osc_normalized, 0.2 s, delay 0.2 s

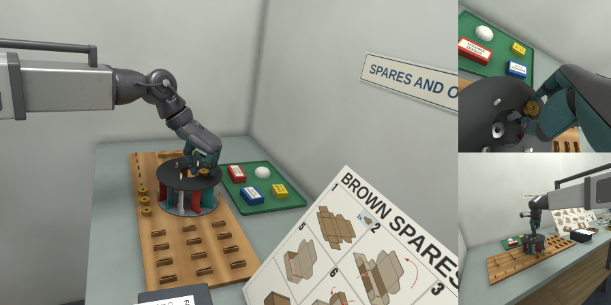R 750 -16 959, -1 0 -100, 84 -54 -1, 12, tips 14 24 122, 15 69 123, 7 32 72, -8 29 66, -16 30 56. Base. Camera 439 -605 1335, 49 76 -43, 86 -50 9

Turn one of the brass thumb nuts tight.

[-0.002, 0.000, 0.000, 0.007, 0.004, 0.650, 0.88, 0.000, 0.008, 0.000, 0.000, 0.000, 0.000, 0.000, 0.000, 0.000, 0.000, 0.000, 0.000, 0.000, 0.000, 0.000, 0.000, 0.000, 0.000]
